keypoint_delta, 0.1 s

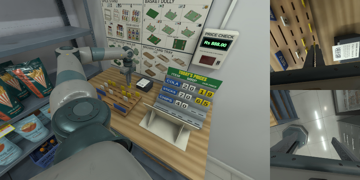R 551 290 -196, 0 100 0, 54 0 -84, 128. L -50 525 690, 0 100 0, 64 0 77, 5. Base. Head 57 41. Camera 640, 0 65 76, 100 0 0

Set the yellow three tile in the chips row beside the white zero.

R500500500500500501500500501 L526483489499501492499501506 B500500500
